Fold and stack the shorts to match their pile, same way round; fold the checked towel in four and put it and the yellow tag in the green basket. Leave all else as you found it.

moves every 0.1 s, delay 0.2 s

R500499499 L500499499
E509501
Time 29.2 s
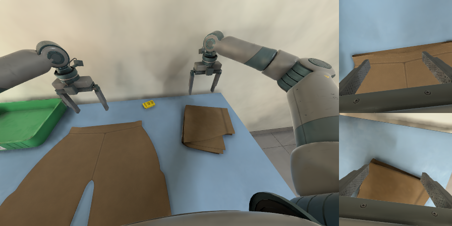C547 R548603391500600500599500512128e611547335 L402602352500600500599500513128e349547286 E492547

E533502
E567504
E600506
E624507
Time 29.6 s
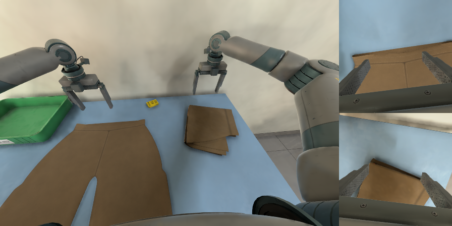C547 R558603388500600500600500506128e617547327 L410602358500600500600500506128e353546296 E496547

E633508
E625507
E602506
E566504
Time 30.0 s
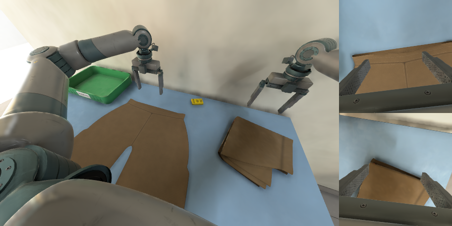C549 R626602340500600500590500457128e649546258 L482601385500600500590500457128e402546358 E525549

hold
hold
hold
hold
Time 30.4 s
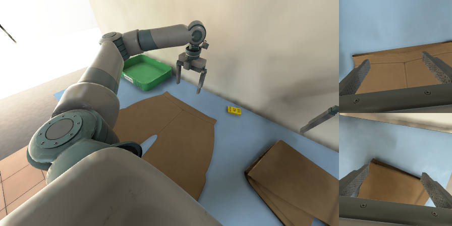C550 R652602299500600500574500433128e650546214 L527601384500600500574500433128e442546381 E541550

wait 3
B499501504
B497505514
L499499499 B494509526
B492513537
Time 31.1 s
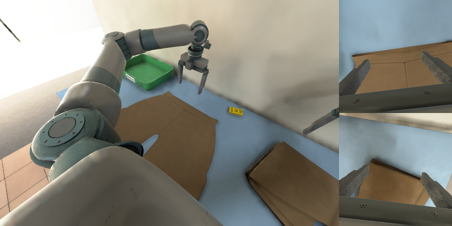C550 R652602298500600500574500432128e650546214 L528601383500600500574500433128e443546381 E542550

B489516548
B487519557
B485521565
B484523572
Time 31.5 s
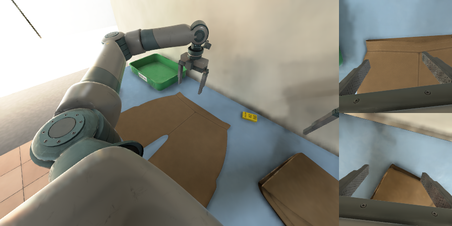C550 R652602298500600500574500432128e649546217 L528601383500600500574500433128e439545381 E542550

B482524577
B482525580
B481526581
B482526580
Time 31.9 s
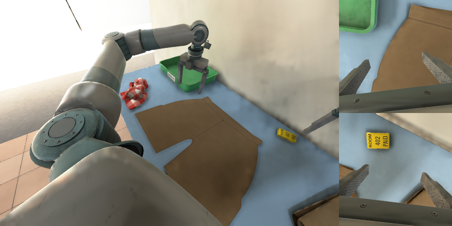C550 R652602298500600500574500432128e650546213 L528601383500600500574500433128e443545381 E542550

B482525577
R500499498 B483523573
B484521567
B487519559
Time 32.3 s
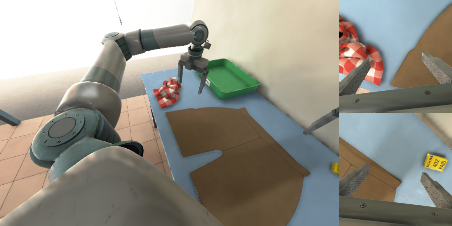C550 R652602298500600500574500432128e649546218 L528601383500600500574500433128e438546380 E542550

B489516550
B492513540
B494509529
B497505516
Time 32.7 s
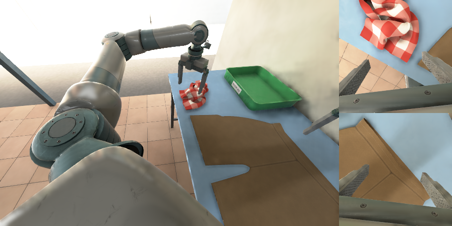C550 R652602298500600500574500432128e651546213 L528601383500600500574500433128e444546381 E542550

hold
hold
hold
hold
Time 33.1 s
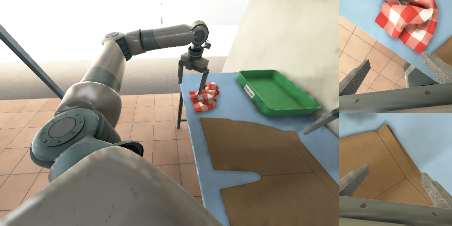C550 R653602298500600500574500432128e651546213 L528601383500600500574500433128e444546381 E542550

hold
L499499499 E495500
E474501
E442503
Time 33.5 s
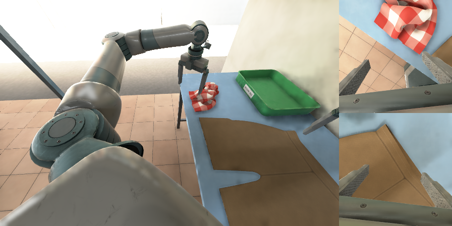C550 R652602298500600500574500432128e650546213 L528601383500600500574500433128e443546381 E542550

E409505
E389506
E387506
E406505
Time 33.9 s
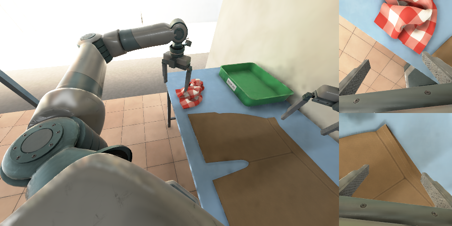C550 R642602318500600500582500443128e651546233 L508601386500600500582500443128e424545373 E534550

E440504
hold
hold
hold
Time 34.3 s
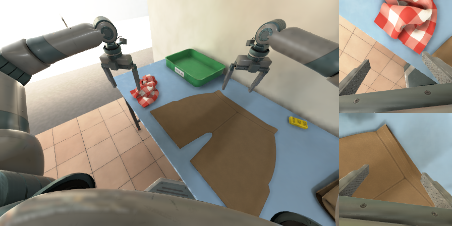C552 R591602372500600500599500484128e636545300 L440600376500600500599500484128e371545328 E509552

hold
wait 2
R499501501499498500496 L504501497499498500496
R497503503498495499490 L509503496498495499490
R495506505498492499500 L515506494496492499500
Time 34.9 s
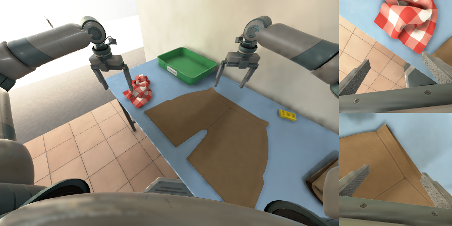C552 R582601378500600500600500490128e631545309 L431600372500600500600500490128e365545319 E505552

R494507507497490499493 L518507493495490498493
R493508508497489499500 L522509491493489498500
R491509510496487499491 L525509490493487497491
R490510511496486498500 L527511489492486497500
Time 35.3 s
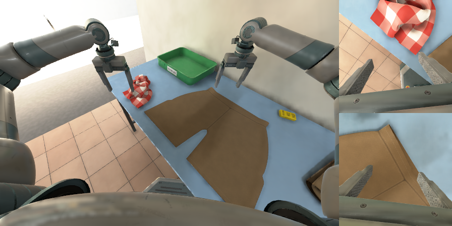C552 R581603379501600498600499496111e628546311 L434602370501600497600499497111e367546321 E505552

R490511512495484498491 L529512489492485497491
R490512512495484498500 L530513488491484497500
R490513513495483498491 L532512488491483497491
R489513513495483498500 L532513488491483497500
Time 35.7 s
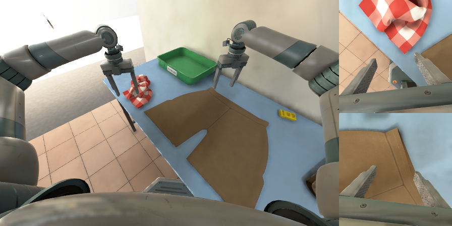C552 R577607383503600492599498515093e621547317 L444606367506599487599496515093e371549325 E505552

R488512513495483498491 L533512488491483497491e514509510
R489511513495483498500 L532512488491483497500
R490511513495483498493 L531512488491484497493
R491511512495484498500 L530512489492485497500
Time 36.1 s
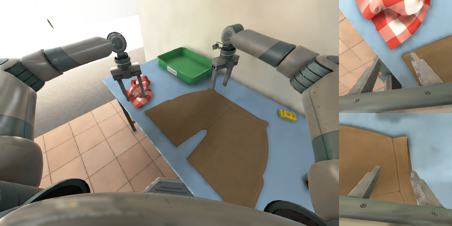C552 R574611388507599487595498532075e611549323 L453610363511597479595496532075e377552329 E505552

R491511512496485499494 L528510490492486497494
R491509510497487499500 L526509491493487497500
R493508509497488499496 L523508492494488497496
R494506507497490499500 L519507493495490498500
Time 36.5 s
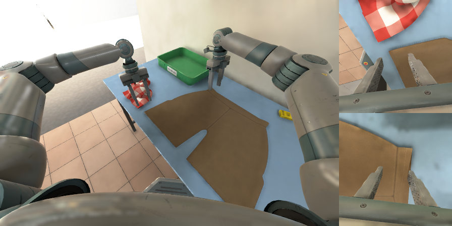C552 R570616393512598482585499552062e600550328 L465616359520594472585498552062e381556331 E505552

R496505506498492499500 L515506494496492498500
R497503503499495499500 L510503496497495499500
hold
hold
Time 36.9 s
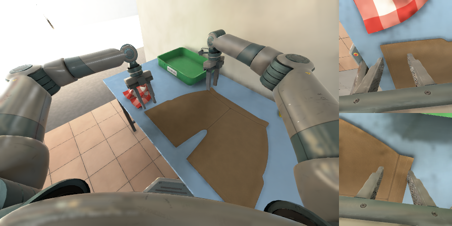C552 R568619396515597480579500562058e592551331 L471618357526591468579499562058e383559332 E505552

hold
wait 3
R501499498
R501498498 L501498498
hold
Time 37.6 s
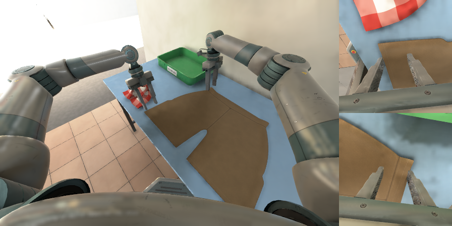C552 R567619397517597480577500564058e591552332 L473619357527591467577500564058e383560332 E505552

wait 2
L500499499
hold
R500501498 L500501499
R500504498 L500504499
R499508498 L501507499
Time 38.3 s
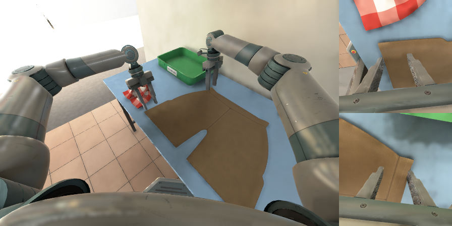C552 R567619397517597480577500564058e591551332 L473619356527591467577500564058e383560332 E505552

R499511499 L501511499
R499513500 L501513500
R499514500 L500515500
R499515500 L500515500
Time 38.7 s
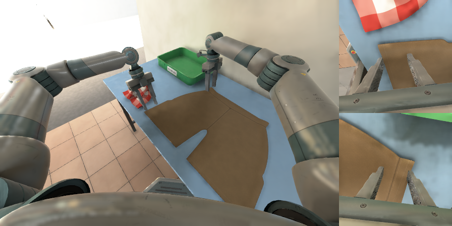C552 R567622396517597480577500564058e591553332 L473621356527591467577500564058e383561332 E505552

R498515499 L500515500
R499514499 L501514500
R499511499 L501511500
R499507499 L501507500
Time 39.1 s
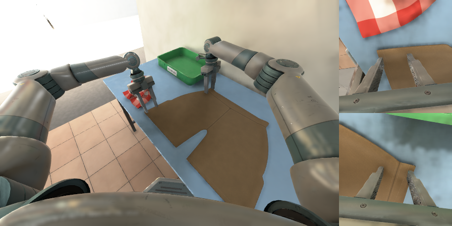C552 R567626397517597480577500564058e590556332 L473626357527591467577500564058e384564332 E505552

R499504499
Re494499502 L500501499
Le501499501
hold
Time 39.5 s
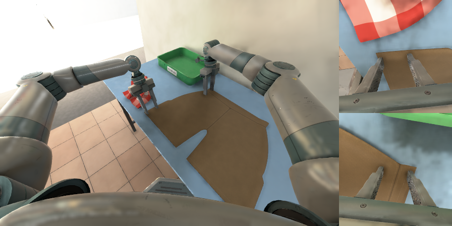C552 R566630397517597480577500564058e589558332 L473630357527590467577500564058e384566332 E505552

hold
hold
R499501498500500501494 L501501500500500500494
R499501497500500501490 L502501500501500500490
